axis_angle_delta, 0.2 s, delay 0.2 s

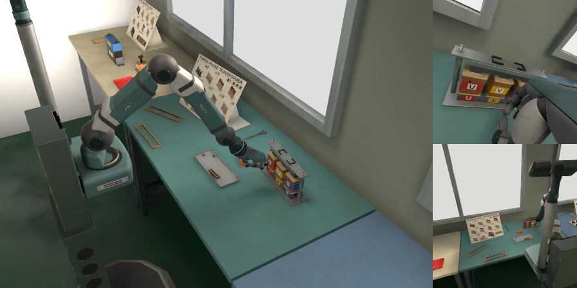R 622 -181 957, 17 19 -97, 77 -63 1, 3, tips 17 34 106, 18 60 108, 6 44 68. Base. Camera -128 -1201 1994, 39 71 -59, 87 -49 -1

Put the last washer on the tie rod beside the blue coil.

position: 6.1 -10.0 4.5; rotation: -0.02 -0.09 -1.00 6.1; gripper: 0.0; thumb: 0.0 0.2 -0.1; index: 0.1 -0.3 -0.2; middle: 0.0 0.0 -0.1
base: 0.0 0.0 0.0
